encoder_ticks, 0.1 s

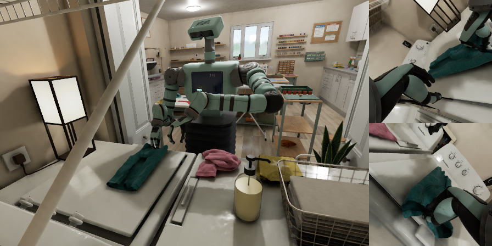R joints 6 13 -14 126 37 -105 49, 408 -179 25, 5 0 -100, 99 9 5, 0, tips 11 28 104, 17 36 103, 3 37 104. L joints 67 37 -65 108 59 -72 62, 480 -21 126, 21 -3 -98, -69 70 -17, 26, tips 13 -20 105, 18 -59 105, 3 -59 105. Torso joints 343. Base. Camera 1110 296 470, -86 -38 -35, -38 92 -6
2118,2198,1888,3479,2469,854,2610,0,11,28,104,17,36,103,3,37,104,2812,2466,1303,3277,2715,1231,2749,26,13,-20,105,18,-59,105,3,-59,105,343,0,0,2048

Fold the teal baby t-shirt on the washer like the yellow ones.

2120,2196,1889,3481,2470,850,2611,1,15,52,94,15,24,97,4,31,101,2812,2466,1303,3278,2715,1230,2750,26,13,-20,105,18,-59,105,3,-59,105,343,0,0,2048
